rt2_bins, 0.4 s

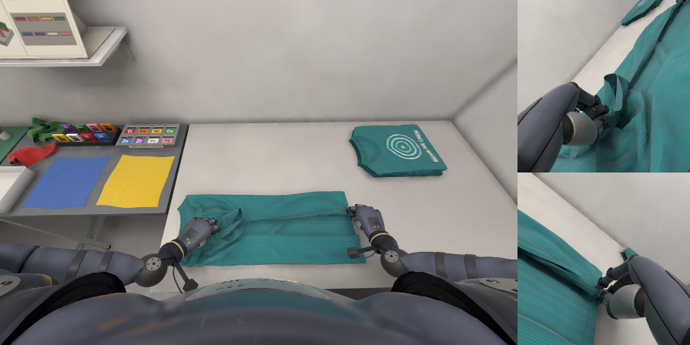R 355 -345 850, 40 1 -91, 91 1 40, 0, tips 17 54 119, 24 61 127, 3 52 125, -12 49 122, -27 51 109. L 288 155 871, 28 -19 -94, -77 54 -34, 0, tips 15 -56 117, 23 -59 126, 3 -57 125, -13 -51 122, -27 -53 110. Base. Head 0 58. Camera 119 0 1533, 53 0 -85, 0 -100 0

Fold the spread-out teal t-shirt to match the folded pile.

0 127 128 128 128 128 128 255 128 128 128 128 128 128 128 128 128 128 128 128 128 128 128 126 128 127 128 128 127 255 128 128 128 128 128 128 128 128 128 128 128 128 128 128 128 128 128 128 128 128
